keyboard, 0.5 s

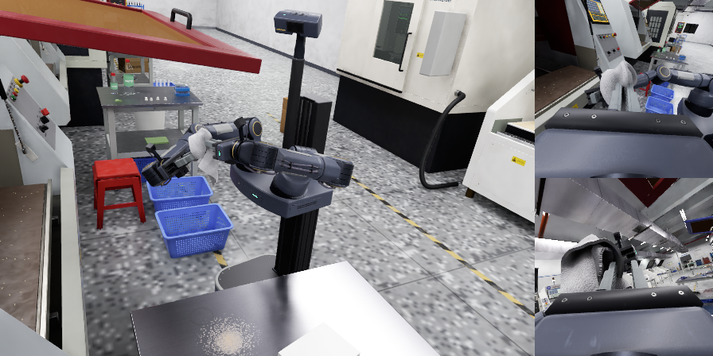R -188 488 1152, 67 -58 -47, -43 20 -88, 26. L -136 447 1165, -73 14 67, 67 0 74, 7. Camera 1686, 4 43 90, 100 -9 0

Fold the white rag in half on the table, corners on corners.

R> x26 L> x2
